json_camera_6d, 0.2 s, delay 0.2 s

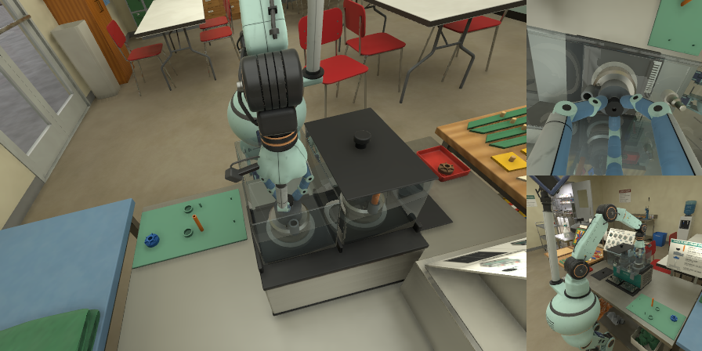R 48 47 524, 14 70 70, 14 -72 68, 22, tips 0 -19 146, 16 9 146, -17 10 146. Base. Camera 1418, -15 -70 -70
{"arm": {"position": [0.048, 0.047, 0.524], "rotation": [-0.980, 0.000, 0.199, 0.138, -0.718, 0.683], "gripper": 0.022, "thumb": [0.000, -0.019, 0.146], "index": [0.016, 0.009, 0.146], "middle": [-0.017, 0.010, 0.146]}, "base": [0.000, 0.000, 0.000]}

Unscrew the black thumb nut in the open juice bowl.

{"arm": {"position": [0.048, 0.047, 0.523], "rotation": [-0.770, -0.369, 0.521, 0.622, -0.616, 0.483], "gripper": 0.032, "thumb": [0.000, -0.024, 0.146], "index": [0.020, 0.011, 0.147], "middle": [-0.020, 0.012, 0.147]}, "base": [0.000, 0.000, 0.000]}
